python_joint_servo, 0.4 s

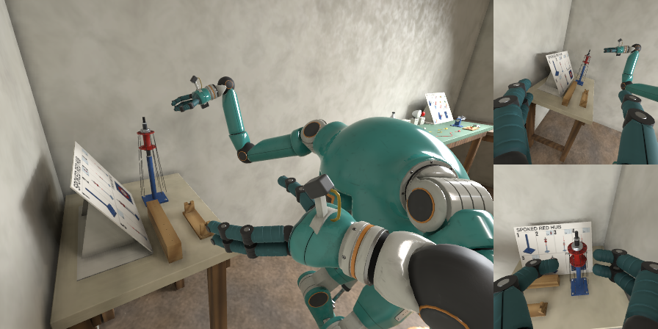R joints 73 52 42 103 57 -101 79, 603 -438 372, 89 28 -35, 30 -95 0, 45, tips 0 -32 129, 12 31 131, -12 30 130. L joints 35 57 40 128 -68 64 -96, 450 239 329, 51 -85 -11, -82 -52 21, 126, tips 0 75 145, 12 -74 147, -12 -74 147. Torso joints 327. Base. Camera 534 548 525, -20 -91 -37, -98 21 2
right.servo_j([1.276, 0.909, 0.728, 1.798, 1.001, -1.756, 1.380])
right.gripper.move(0.045)
right.move_thumb(0.000, -0.032, 0.129)
right.move_index(0.012, 0.031, 0.131)
right.move_middle(-0.012, 0.030, 0.130)
left.servo_j([0.618, 0.998, 0.701, 2.240, -1.195, 1.118, -1.673])
left.gripper.move(0.126)
left.move_thumb(0.000, 0.075, 0.145)
left.move_index(0.012, -0.074, 0.147)
left.move_middle(-0.012, -0.074, 0.147)
torso.move(0.327)
base.move(0.000, 0.000, 0.000)

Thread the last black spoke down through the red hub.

right.servo_j([1.254, 0.963, 0.695, 1.825, 1.016, -1.752, 1.453])
right.move_thumb(0.000, -0.031, 0.129)
left.servo_j([0.620, 1.001, 0.702, 2.240, -1.194, 1.118, -1.670])
torso.move(0.326)
